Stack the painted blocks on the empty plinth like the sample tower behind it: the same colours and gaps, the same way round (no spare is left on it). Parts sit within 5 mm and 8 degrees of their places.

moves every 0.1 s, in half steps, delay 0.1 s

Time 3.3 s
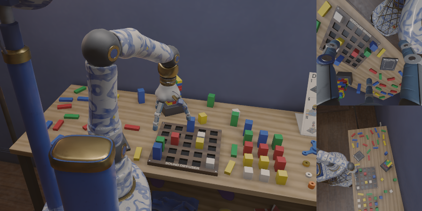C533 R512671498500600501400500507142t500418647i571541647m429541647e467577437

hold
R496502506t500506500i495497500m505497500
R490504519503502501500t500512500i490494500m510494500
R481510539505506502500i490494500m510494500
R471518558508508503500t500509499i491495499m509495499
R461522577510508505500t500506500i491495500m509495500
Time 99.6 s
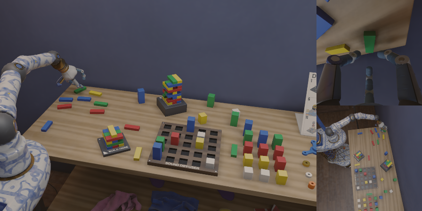C533 R390719653536582544460471587046t500469647i527516647m473516647e351651547

R499508503
R499516503t500503500i498499500m502498500
R500526500t500509500i493496500m507496500
R500530500t500502499i498499499m502499499
R500524500t500505499i494496498m507496498
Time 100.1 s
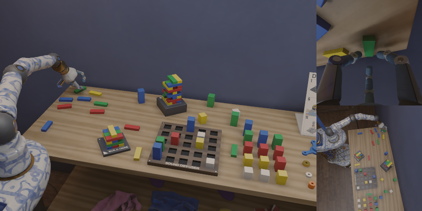C533 R390722653536582544460471587042t500471647i525515647m475514647e352653547

R500514500t500503500i497498500m503498500
hold
R500502500t500504501i498499501m502499501
Rt500501500i499500500
Rt500505498i494497498m506497498
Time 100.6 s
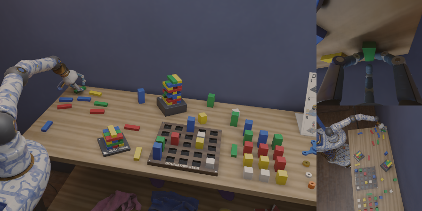C533 R390726653536582544460471587030t500478647i520512647m480511647e352656548

R500498500t500504498
R500488500t500505499i494496498m505497498
R502478495t500504499i496495498
R511474479500502500500
R522472457500506500500
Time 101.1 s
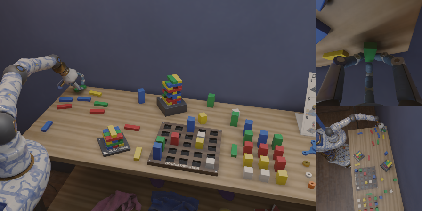C533 R390724653536582544460471587023t500479646i517512646m486508645e352654547

R535472433500508500500
R543472415500510500500e460418468
R545472406499510498500
R547474405497510499500
R550478406498512501500
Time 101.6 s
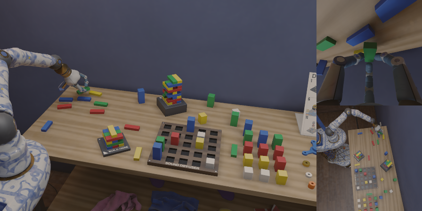C533 R400716632540582542466471589023t500479646i518512646m486508644e342633540

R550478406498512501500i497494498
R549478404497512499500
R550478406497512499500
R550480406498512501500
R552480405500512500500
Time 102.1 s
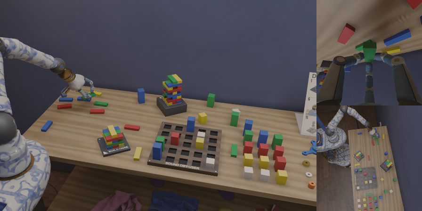C533 R414710606543582537475471592023t500479647i518511646m486508644e344614531

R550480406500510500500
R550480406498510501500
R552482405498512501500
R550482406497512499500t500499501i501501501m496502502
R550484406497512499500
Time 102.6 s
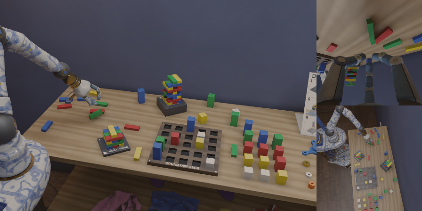C533 R426705582546582534484470594018t500482645i515507645m486508644e354598520

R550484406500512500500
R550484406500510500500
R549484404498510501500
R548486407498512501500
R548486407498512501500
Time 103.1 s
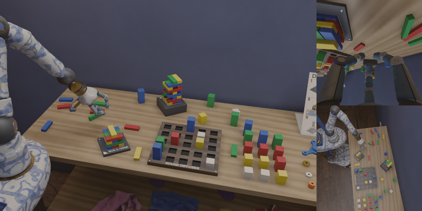C533 R439701556549582529492471595024t500480647i518510646m483510646e365588507

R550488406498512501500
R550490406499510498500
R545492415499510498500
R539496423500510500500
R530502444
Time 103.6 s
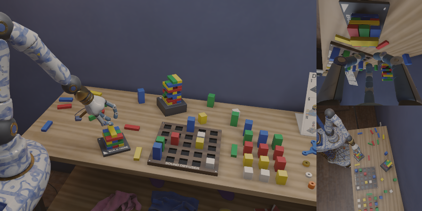C533 R454697528552582523503471596024t500480647i518510646m482510646e376581492

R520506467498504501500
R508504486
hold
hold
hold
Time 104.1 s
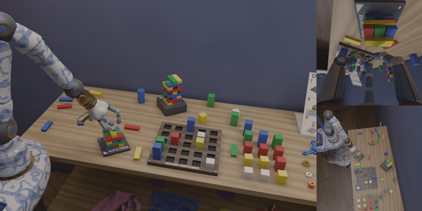C533 R457698522553582522505471596024t500480647i518510646m482510646e381581488

hold
R500494504500498500500t500494500i505503500m495503500
R495488510500496500500t500489500i510506500m490506500
R488488526499488503500t500484500i514508500m486508500
R481492541498482505500t500482499i516510500m484509500
R479498553497478508500t500482499i517510500m483510500
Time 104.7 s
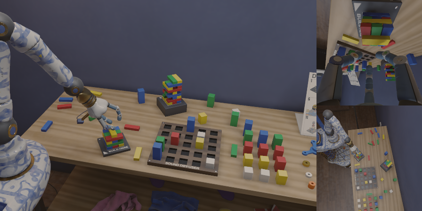C533 R456696525551583524501472596043t500470647i525514646m475514646e379580487

R475504563497472508500t500482500i517510500m483510500
R474508566497470508500t500483500i515509500m484509500
R472510566497470508500
R472510566496470506500t500494500
R472512566496472506500e518512525
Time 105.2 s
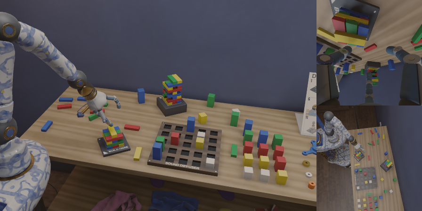C533 R449698542538587531479475595095t500444646i548527647m452528647e384581488

R472514566494472507500
R472516566494470507500
R474518566494470507500
R474518566494472507500
R474520566493472505500
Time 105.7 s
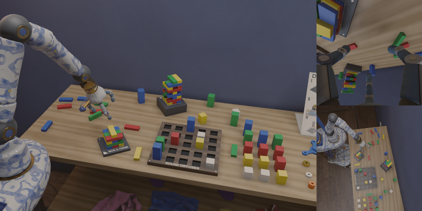C533 R442702558526590534458479588099t500442647i549529646m450529647e389586497

R473520564495472504500
R474520566495470504500
R474522566493470503500
R474522566493472503500
R472522566494472502500
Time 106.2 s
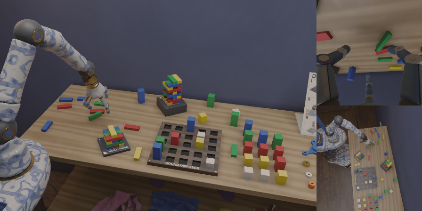C533 R433708578511594533434483573099t500442647i549529646m450529647e394593508

R474526566494472502500
R473528564492472501500
R477526558494476500500
R481524546496480501500
R488518530498486501500
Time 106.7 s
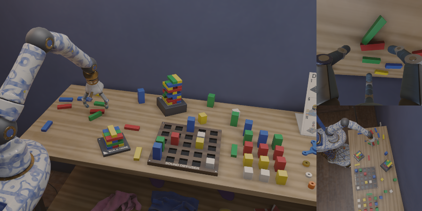C533 R425716596502596527417486555099t500442647i549529646m450529647e397605521

R494514517
R497506508500498500500
hold
R500500500
hold
